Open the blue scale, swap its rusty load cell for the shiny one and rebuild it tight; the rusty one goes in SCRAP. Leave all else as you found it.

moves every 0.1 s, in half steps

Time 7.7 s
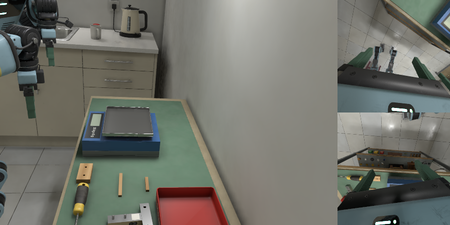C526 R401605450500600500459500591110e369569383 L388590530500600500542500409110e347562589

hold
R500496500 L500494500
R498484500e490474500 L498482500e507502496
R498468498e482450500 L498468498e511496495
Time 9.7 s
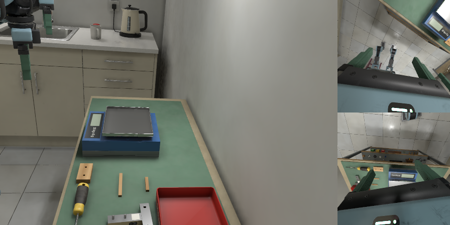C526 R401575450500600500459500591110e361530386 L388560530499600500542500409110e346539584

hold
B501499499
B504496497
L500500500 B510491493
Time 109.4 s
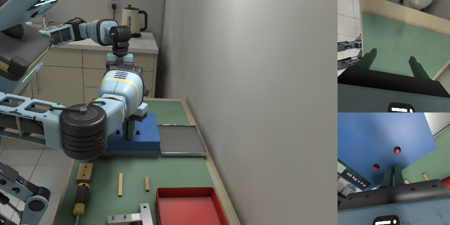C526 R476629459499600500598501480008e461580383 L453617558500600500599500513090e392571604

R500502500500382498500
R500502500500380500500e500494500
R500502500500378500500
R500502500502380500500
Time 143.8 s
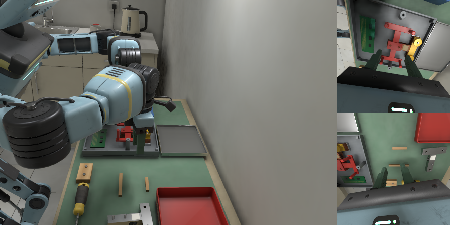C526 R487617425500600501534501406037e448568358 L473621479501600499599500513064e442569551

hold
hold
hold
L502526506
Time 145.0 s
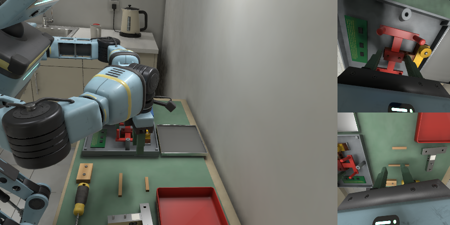C526 R487617425500600502533501406037e448568358 L473637481500600500599500512064e442578552

L500500500500500502460
L500500500500500502460
L500500500500500500460
L500500500500500500490
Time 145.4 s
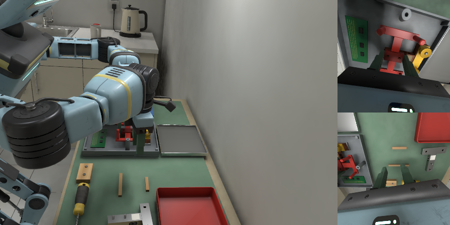C526 R487617425500600502533501406037e448568358 L473637481500600500599500512050e442578552

L500500500500500500490
L500500500500500500490
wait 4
L500486500
L500470500
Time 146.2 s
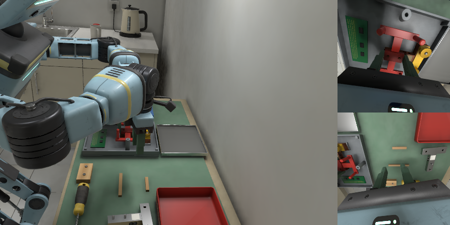C526 R487617425500600501533501406037e448568358 L473636481500600500599500512050e442577552

L500452500
L498444504
L495450528
R500500506500504500500 L491466556
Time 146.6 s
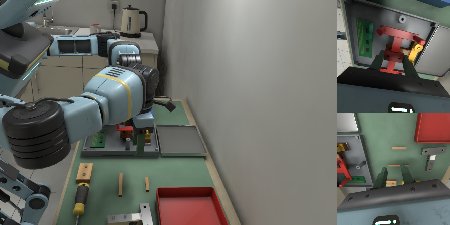C526 R487617425500600502533502406037e448568358 L473625483500600500599500513050e441572554

R501502532500526500500 L488482584
R503504560500548502500 L483494601
R505504574498558502500 L481500609e452498592
R503504576498560500500 L481500611e446496588
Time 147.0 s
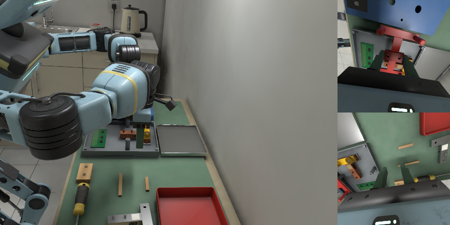C526 R488618433499600502510502401037e453567366 L470623501500600500599500513050e433571572

R503502574500560500500 L483500609e442500581
R503504574500560500500 L483500609502500500500e436506579
R503504574500560500500 L483500609e433506573
R503504574500562500500 L483498609e431502565
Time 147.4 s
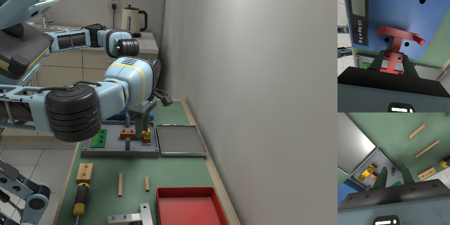C526 R488619452500600501461501408037e458566380 L465623527500600500599500512050e419572589

R505502574500562502500 L481500609e425504563
R505504574500560502500 L481500601e430504553
R503504574500560500500 L489500564e457504530
R503504574500560500500 L497498522e486500509
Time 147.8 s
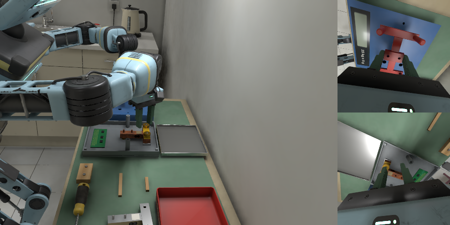C526 R489620468500600500424500435037e461566395 L462623548500600500599500513050e405573600

R505504572500560500500 Le500498500
R503506572500560500500
R503504574500560500500
R503506570498558500500 L500498500
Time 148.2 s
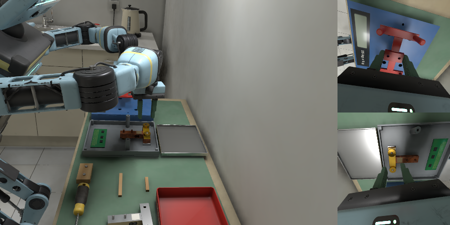C526 R489620484500600500403500474037e461565412 L462623548500600500599500512050e405573600

R502518548498540500500
R501526526500522500500
R502520508
hold
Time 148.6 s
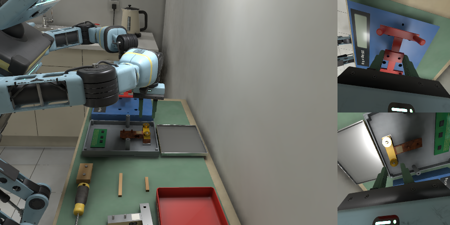C526 R490625491500600499400500494037e460567420 L462623548500600500599500512050e405573600

hold
hold
R498520502
R498538502502500498500
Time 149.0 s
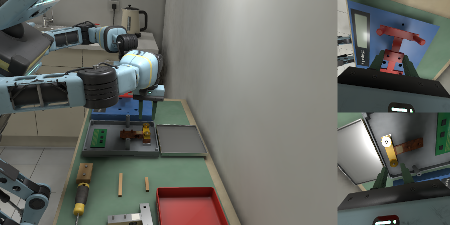C526 R489627491500600500400500494037e460568420 L462623548500600500599500513050e405573600

R498540500
R500530498
R500526500
R500522500
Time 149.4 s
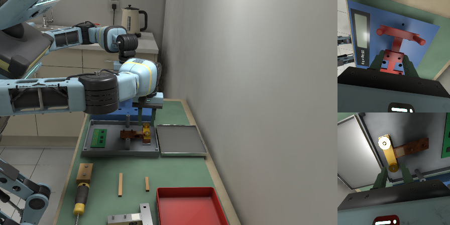C526 R489633491500600501400500494037e461572419 L462623548500600500599500513050e405573600

R500514500
hold
hold
R500500500500500500463
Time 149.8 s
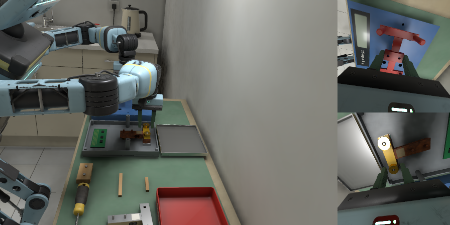C526 R489635491501600501400501494036e461573419 L462623548500600500599500513050e405573600

hold
hold
hold
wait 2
R500500500500454500500
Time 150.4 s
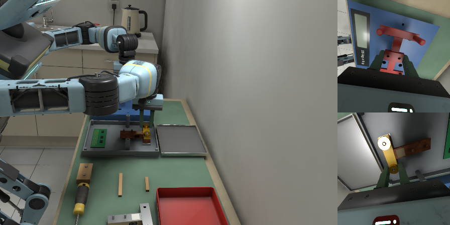C526 R489635491501600501400501494025e461573419 L462623548500600500599500513050e405573600

R500500500500406500500
R500500498500386500500
R500500498500382498500
R502500500500380498500
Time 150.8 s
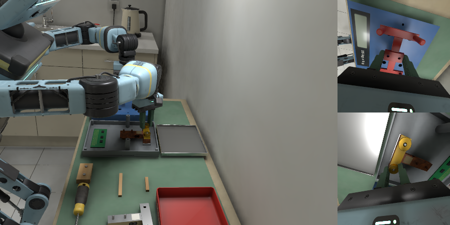C526 R489635491500600500433500426025e461574419 L462623548500600500599500513050e405573600

R502500500500380498500e498494500
R502500500500380498500
R502500500502380498500
R502500500502380498500
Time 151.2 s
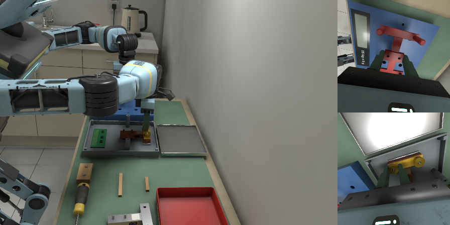C526 R489635491499600500515500401025e461574419 L462623548500600500599500513050e405572600

R502500500502380496500
R502500500502380498500
R502500500502380498500
R502500502502380498500
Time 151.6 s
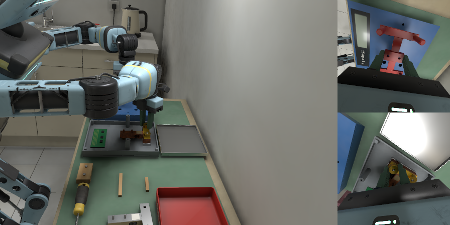C526 R489635491500600500586500449025e461575419 L462623548500600500599500513050e405572600

R502500502500380498500
R500500502500380498500
R500500502500380498500
R500500502500380498500
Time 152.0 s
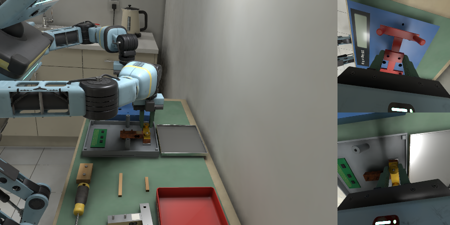C526 R489635491500600500594500535025e461576419 L462623548500600500599500513050e405572600

R500500502502380498500
R500500502502380498500
R500500502502380498500
R500500500502380498500
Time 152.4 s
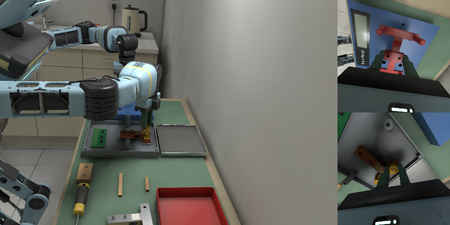C526 R490635491500600500532500595025e461576419 L462623548500600500599500513050e405572600

R500500500502378498500
R500500500502380498500
R500500500500386500500e498494496
R500500500500426500500
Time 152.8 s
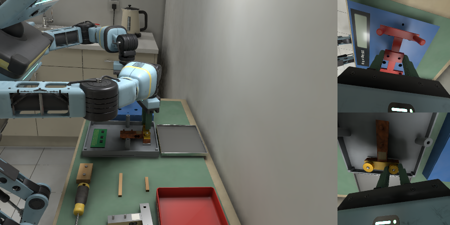C526 R490635491500600500447500585025e461576419 L462623548500600500599500513050e405572600

R500500500500472500511
R500500500500494500500
hold
hold
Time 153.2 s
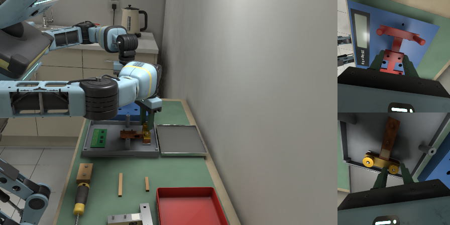C526 R490635491500600500437500577036e461576419 L462623548500600500599500513050e405572600

R500500500500506500500
R500500500500544500500
R500500500500590500500
R500500500500614502500
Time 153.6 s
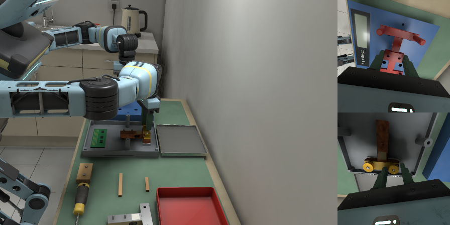C526 R490635491501600500465500594036e461576419 L462623548500600500599500513050e405572600

R500500500500620502500
R500500500500620500500
R500500500500620500500
R500498500500620500500
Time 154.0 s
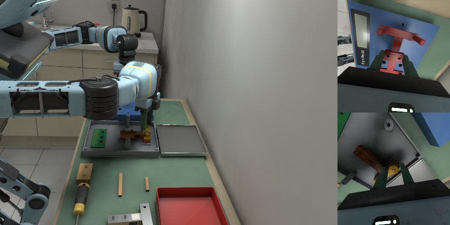C526 R490635491500600500551500586036e461576419 L462623548500600500599500513050e405572600

R500500500500620502500
R500500500502620502500
R500500500500620500500
R500500500500620500500
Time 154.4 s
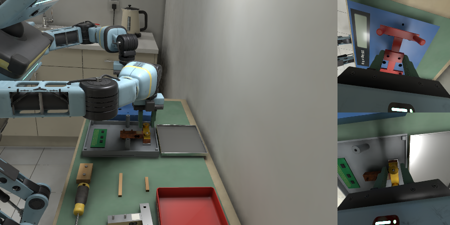C526 R490635491500600501597500526036e461576419 L462623548500600500599500513050e405572600

R498500500500620500500e500492498
R500500498500620502500
R500498498500620502500
R500500500500620502500
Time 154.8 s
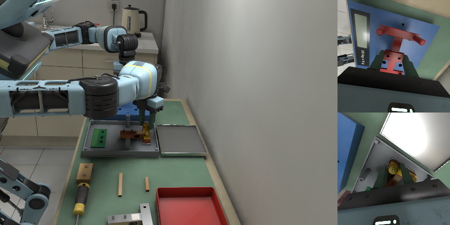C526 R490635491500600500581500441036e461575419 L462623548500600500599500513050e405573600

R500500500500620500500
R500500500500620500500
R500500500500620502500
R500500500500620502500
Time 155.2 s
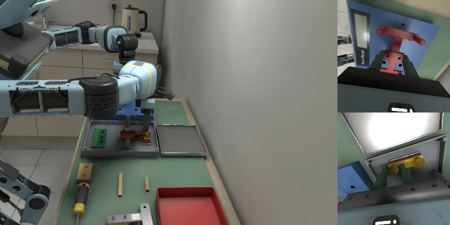C526 R490635491500600501494501400036e461574419 L462623548500600500599500513050e405573600

R498500500500620502500
R498500500500620500500e500490500
R500500500500620500500
R500500500500618502500
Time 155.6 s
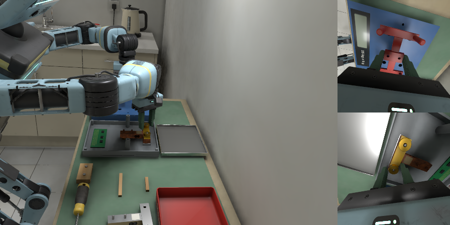C526 R489635491501600501418501442036e461573419 L462623548500600500599500513050e405573600

R500500500500614502464
R500500500500576502500
R500500500500530500500
hold
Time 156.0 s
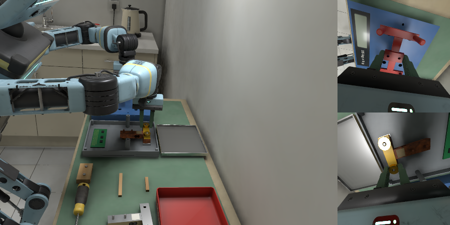C526 R489635491500600501400500494025e461573419 L462623548500600500599500513050e405573600

R500500500500500500500
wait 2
R500500500500450500500
R502500500500400500500
R502500500500382498500
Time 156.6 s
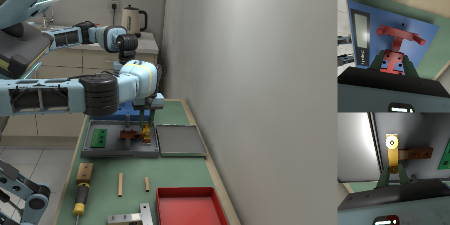C526 R489635491500600500408500460025e461573419 L462623548500600500599500513050e405573600

R502500500500380498500
R502500500500380498500
R502500500500380498500
R502500500502382498500
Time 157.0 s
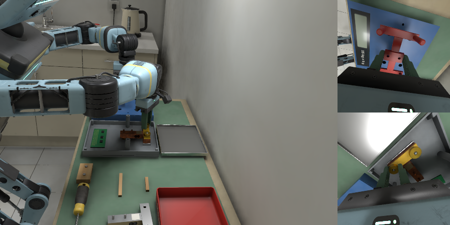C526 R489635491500600500473500404025e461574419 L462623548500600500599500513050e405573600

R502500500502380498500
R502500500502380498500
R502500500502380498500e500496496
R502500500502380498500
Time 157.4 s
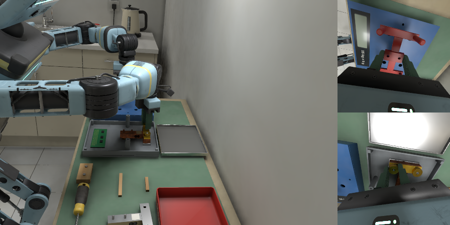C526 R489635491500600500558500419025e461575419 L462623548500600500599500513050e405573600

R502500500502382498500
R502500500502382498500
R502500500502380498500
R502500500500378498500
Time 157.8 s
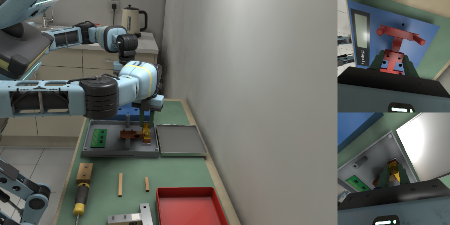C526 R489635491500600500600500494025e461575419 L462623548500600500599500513050e405573600

R502500500500380498500
R502500500500380498500
R502500500500380498500
R502500500502380498500
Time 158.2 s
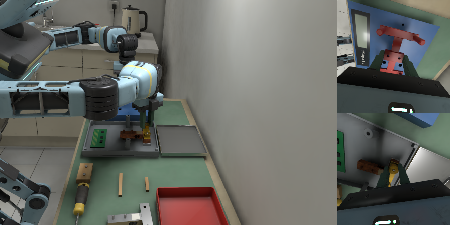C526 R489635491500600500568500574025e461576419 L462623548500600500599500513050e405573600

R502500500502380498500
R502500500502380498500
R502500500502380498500
R502500500502380498500e500494496
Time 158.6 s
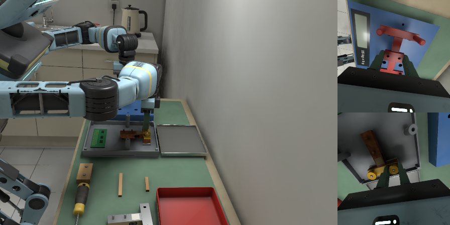C526 R489635491500600500485500599025e461577419 L462623548500600500599500513050e405573600

R502500500502388498500
R502500500502430498500
R502500500502474500511
hold
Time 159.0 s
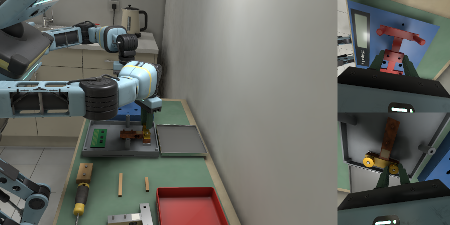C526 R490635491500600500437500577031e461576419 L462623548500600500599500513050e405573600

R500500500500500500500
hold
R498500502500508500500
R500500502500550500500
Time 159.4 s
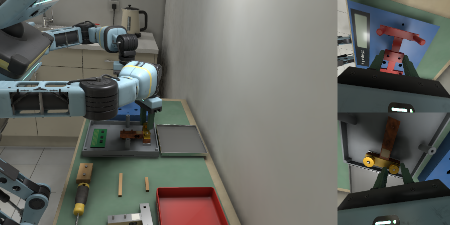C526 R490635491500600500438500579036e461576419 L462623548500600500599500513050e405573600

R500500500500594500500
R500500500500616500500
R500500500500620502500
R500500500500620502500
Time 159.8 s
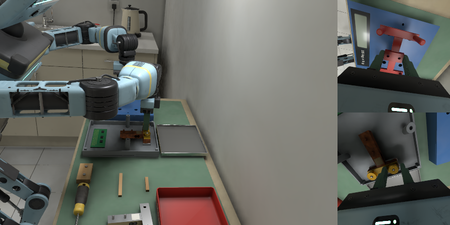C526 R490635491500600500511500599036e461576419 L462623548500600500599500513050e405573600

R498500500500620500500
R498500500500620500500
R500498500500620500500
R500500500500620502500
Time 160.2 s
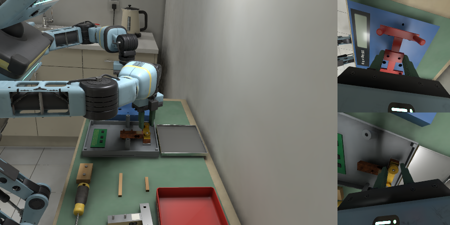C526 R489635491500600500578500563036e461576419 L462623548500600500599500513050e405573600

R500500500502620502500
R500500500500620500500e500492500
R500500500500620500500
R500500500500618500500
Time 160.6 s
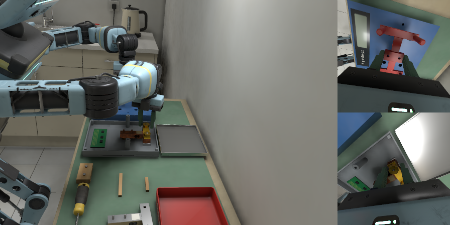C526 R490635491501600500595500468036e461575419 L462623548500600500599500513050e405573600

R500500498500620502500
R500500500500620502500
R500500500500620502500
R500500500500620500500
